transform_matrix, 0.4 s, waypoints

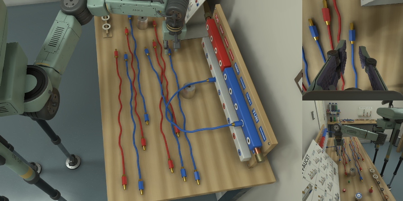R 720 232 66, 1 16 -99, 100 -7 0, 26. Base. Camera 516 -519 935, 8 51 -86, 99 -16 0
matrix: 0.065 0.998 0.008 0.720 0.985 -0.065 0.158 0.232 0.158 -0.003 -0.987 0.066; gripper: 0.026
base: 0.000 0.000 0.000

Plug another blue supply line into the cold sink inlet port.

matrix: 0.019 1.000 0.002 0.718 0.986 -0.019 0.163 0.246 0.163 -0.001 -0.987 0.057
